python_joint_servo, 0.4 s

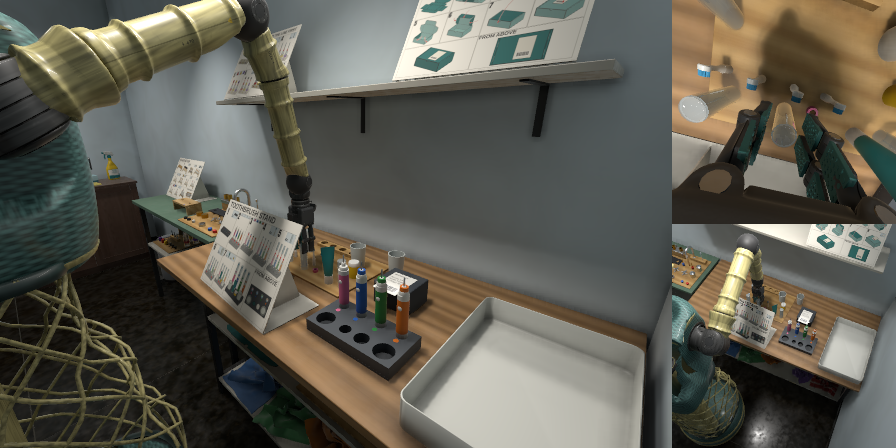R joints 118 -1 5 101 -12 -18 21, 726 -170 899, 1 0 -100, -11 -99 0, 41. Torso joints 812. Base. Camera 7 -945 1335, 72 62 -32, 65 -76 -2
arm.servo_j([2.068, -0.020, 0.084, 1.759, -0.214, -0.310, 0.366])
arm.gripper.move(0.041)
torso.move(0.812)
base.move(0.000, 0.000, 0.000)

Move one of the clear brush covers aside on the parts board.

arm.servo_j([2.048, -0.022, 0.080, 1.750, -0.213, -0.297, 0.366])
